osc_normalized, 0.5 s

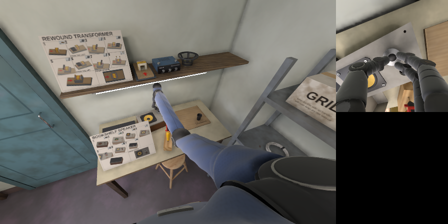R 994 -245 917, -1 -1 -100, -37 -93 1, 13, tips 0 -17 174, 15 20 176, -15 18 177. Base. Head -20 44. Camera 136 -32 1753, 67 -24 -70, -34 -94 0

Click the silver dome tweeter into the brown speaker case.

[-0.019, -0.007, -0.026, 0.023, -0.021, 0.000, 0.72, 0.000, 0.002, -0.004, 0.000, -0.006, -0.006, 0.000, -0.001, -0.004, 0.000, 0.000, 0.000, 0.000, 0.000]
